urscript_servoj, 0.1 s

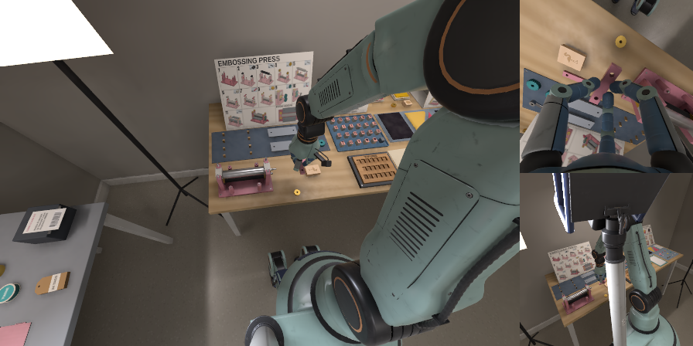R joints -3 12 126 -5 35 -81, 356 12 131, -2 -4 -100, 3 100 -4, 14, tips 0 -19 147, 10 9 145, -10 9 145. Torso joints 267. Base. Camera 37 201 694, 47 -7 -88, -14 -99 0
servoj([-0.0586, 0.2038, 2.1965, -0.0853, 0.6167, -1.4089])
rq_move(230)
set_thumb([0.000, -0.019, 0.147])
set_index([0.010, 0.009, 0.145])
set_middle([-0.010, 0.009, 0.145])
set_torso([0.267])
set_base([0.000, 0.000, 0.0000])

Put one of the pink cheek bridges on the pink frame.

servoj([-0.1885, 0.1922, 2.1310, -0.0975, 0.7035, -1.2830])
rq_move(255)
set_thumb([0.000, -0.010, 0.144])
set_index([0.008, 0.004, 0.143])
set_middle([-0.008, 0.004, 0.143])
